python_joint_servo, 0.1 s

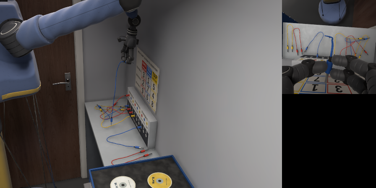R joints 120 34 -116 110 -75 28 83, 693 -159 509, -14 3 -99, 17 99 0, 6, tips 0 -15 159, 15 14 160, -15 13 160. Torso joints 946. Base. Camera -64 -1661 1144, 45 77 -45, 88 -48 6
arm.servo_j([2.099, 0.585, -2.032, 1.911, -1.301, 0.493, 1.442])
arm.gripper.move(0.006)
arm.move_thumb(0.000, -0.015, 0.159)
arm.move_index(0.015, 0.014, 0.160)
arm.move_middle(-0.015, 0.013, 0.160)
torso.move(0.946)
base.move(0.000, 0.000, 0.000)

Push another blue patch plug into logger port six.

arm.gripper.move(0.000)
arm.move_thumb(0.000, -0.009, 0.155)
arm.move_index(0.015, 0.010, 0.158)
arm.move_middle(-0.015, 0.007, 0.157)
